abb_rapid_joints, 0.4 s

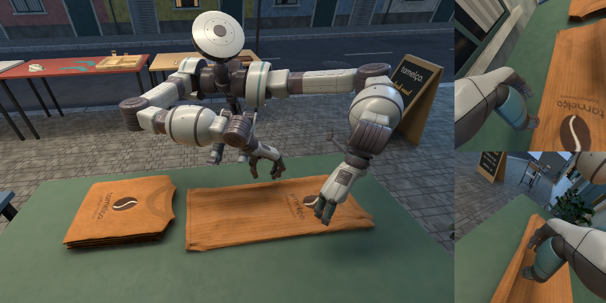R joints 128 6 -87 92 -70 61 147, 575 311 94, 0 0 -100, -42 91 0, 51, tips 22 23 153, 30 94 154, 6 94 155. L joints 2 105 33 97 106 -57 -10, 710 534 121, -12 6 -99, -91 40 14, 51, tips 21 -22 153, 30 -94 155, 6 -94 155. Torso joints 271. Base. Camera 1234 371 690, -76 -25 -60, -30 95 -2
T_ROB_R: MoveAbsJ [127.7,5.7,-86.8,92.2,-69.9,61.0,147.3], vmax, fine, tool0;
T_ROB_R: g_MoveTo 50.5;
T_ROB_R: Set_thumb [21.5,22.8,153.1];
T_ROB_R: Set_index [30.2,93.8,154.5];
T_ROB_R: Set_middle [5.7,93.6,154.5];
T_ROB_L: MoveAbsJ [2.4,105.1,32.7,97.4,106.5,-57.2,-10.2], vmax, fine, tool0;
T_ROB_L: g_MoveTo 51.4;
T_ROB_L: Set_thumb [21.1,-22.1,153.2];
T_ROB_L: Set_index [29.9,-93.8,154.6];
T_ROB_L: Set_middle [5.8,-93.9,154.7];
Set_torso [271.3];
Set_base [0.0,0.0,0.0];

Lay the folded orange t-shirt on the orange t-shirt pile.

T_ROB_R: MoveAbsJ [126.9,5.9,-87.2,92.3,-70.3,60.2,147.6], vmax, fine, tool0;
T_ROB_R: g_MoveTo 50.8;
T_ROB_R: Set_thumb [21.7,22.5,153.2];
T_ROB_R: Set_index [30.2,93.9,154.4];
T_ROB_R: Set_middle [5.7,93.7,154.5];
T_ROB_L: MoveAbsJ [-6.0,109.0,37.7,95.9,119.3,-53.0,-29.8], vmax, fine, tool0;
T_ROB_L: g_MoveTo 51.5;
T_ROB_L: Set_thumb [21.3,-21.9,153.3];
T_ROB_L: Set_index [29.9,-93.9,154.6];
T_ROB_L: Set_middle [5.9,-94.0,154.7];
